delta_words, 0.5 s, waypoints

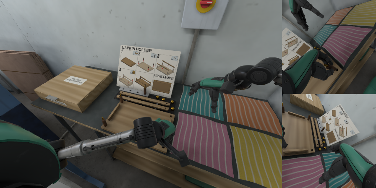R 249 355 336, 1 100 0, -47 0 88, 96, tips 15 -12 123, 21 106 124, 4 106 125, -13 107 122, -28 104 102. L 86 459 213, 1 100 0, -67 1 -74, 10, tips 15 -34 124, 23 -58 125, 6 -59 125, -11 -43 56, -22 -42 51. Base. Head 22 38. Camera 546, -2 67 74, 100 3 0

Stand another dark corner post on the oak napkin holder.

L down 5 tipaway 0 close 10t501489497i500506498m500506497r501501500l500500500 B500500500 E501499
